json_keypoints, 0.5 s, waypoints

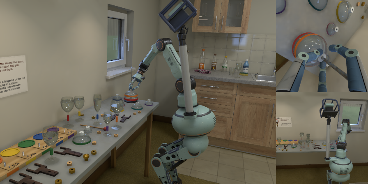R 456 -124 121, 20 55 -81, 85 32 42, 28, tips 0 -5 147, 25 14 147, -27 18 146. Base. Camera -323 1780 611, 34 -91 -24, -93 -36 4
{"arm": {"points": [432.2, -190.3, 218.3, 435.5, -132.0, 110.7, 476.7, -116.7, 131.2], "thumb": [0.0, -5.4, 146.7], "index": [24.8, 14.1, 146.5], "middle": [-27.4, 18.0, 146.2]}, "base": [0.0, 0.0, 0.000]}

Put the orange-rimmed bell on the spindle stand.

{"arm": {"points": [431.6, -190.2, 218.6, 431.6, -133.4, 109.1, 479.7, -115.5, 133.1], "thumb": [0.0, -10.4, 145.7], "index": [25.0, 14.2, 147.0], "middle": [-34.4, 22.0, 146.2]}, "base": [-0.1, 0.2, 0.000]}
